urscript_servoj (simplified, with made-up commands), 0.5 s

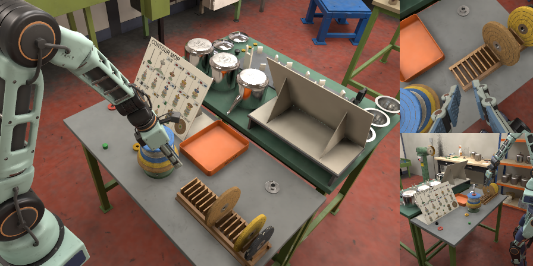R joints 6 19 9 131 -57 23 83, 468 -66 240, 30 -27 -91, -51 -85 9, 25. Torso joints 435. Base. Camera -34 -514 1046, 57 40 -71, 61 -79 4
servoj([0.1085, 0.3264, 0.1518, 2.2825, -0.9943, 0.4009, 1.4524])
rq_move(208)
set_torso([0.435])
set_base([0.000, 0.000, 0.0000])

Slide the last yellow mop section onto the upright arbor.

servoj([0.6427, 0.3912, 0.3345, 2.1783, -0.6844, 0.3476, 0.6528])
